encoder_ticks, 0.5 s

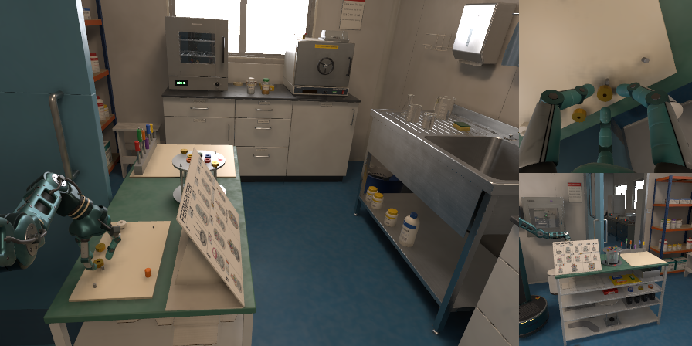R joints -76 46 43 -39 -78 -103, 282 516 37, 0 0 -100, -100 -5 0, 40, tips 0 -29 153, 25 14 152, -24 14 153. Torso joints 688. Base. Camera 263 -310 655, 49 76 -43, 85 -52 5
1187,2567,2539,1605,1157,880,40,0,-29,153,25,14,152,-24,14,153,688,0,0,2048

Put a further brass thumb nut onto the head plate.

1186,2576,2491,1598,1189,907,34,0,-23,152,21,12,152,-19,11,152,688,0,0,2048
